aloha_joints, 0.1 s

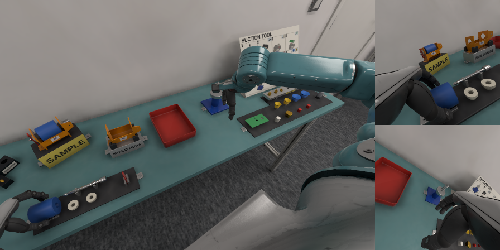R joints 51 81 -52 125 51 -84 75, 408 -407 181, -12 1 -99, 85 -52 -11, 71, tips 15 4 124, 21 90 126, 4 89 125. L joints 10 50 -27 104 52 -31 25, 473 241 41, 14 -44 -89, -97 11 -21, 60, tips 15 -9 125, 21 -84 126, 4 -84 125. Torso joints 380. Base. Head -33 48. Camera 112 -43 585, 57 -36 -74, -54 -84 0
[0.183, 0.873, -0.471, 1.818, 0.901, -0.539, 0.433, 0.63, 0.015, -0.009, 0.125, 0.021, -0.084, 0.126, 0.004, -0.084, 0.125, 0.889, 1.411, -0.913, 2.188, 0.895, -1.459, 1.309, 0.74, 0.015, 0.004, 0.124, 0.021, 0.090, 0.126, 0.004, 0.089, 0.125, 0.380, 0.000, 0.000, 0.000, -0.572, 0.833]

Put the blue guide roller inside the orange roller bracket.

[0.183, 0.873, -0.471, 1.818, 0.901, -0.539, 0.433, 0.55, 0.015, -0.012, 0.125, 0.021, -0.081, 0.126, 0.004, -0.079, 0.125, 0.889, 1.411, -0.913, 2.188, 0.895, -1.460, 1.309, 0.74, 0.015, 0.004, 0.124, 0.021, 0.090, 0.126, 0.004, 0.090, 0.125, 0.380, 0.000, 0.000, 0.000, -0.570, 0.833]
